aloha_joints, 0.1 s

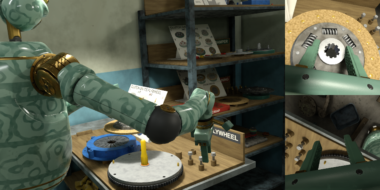R joints 30 65 -30 96 94 -92 -65, 462 -442 160, 22 7 -97, -91 -33 -23, 45. L joints 45 12 -62 111 37 -98 -103, 489 -37 231, 70 -29 -65, -39 -92 0, 49. Torso joints 413. Base. Camera -384 -945 577, 72 67 -19, 67 -74 -7
[0.778, 0.213, -1.090, 1.930, 0.652, -1.708, -1.790, 0.45, 0.521, 1.127, -0.526, 1.669, 1.645, -1.601, -1.136, 0.41, 0.413, 0.000, 0.000, 0.000]

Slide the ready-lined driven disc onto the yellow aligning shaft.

[0.766, 0.093, -1.134, 1.889, 0.610, -1.738, -1.782, 0.35, 0.540, 1.124, -0.525, 1.602, 1.698, -1.624, -1.135, 0.41, 0.414, 0.000, 0.000, 0.000]
